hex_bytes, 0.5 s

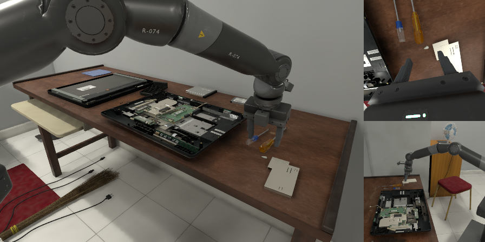R 241 336 582, 15 97 19, 80 0 -60, 67. Camera 414, 0 44 90, 100 0 0

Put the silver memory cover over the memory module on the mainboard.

6FFA808868397F8720274
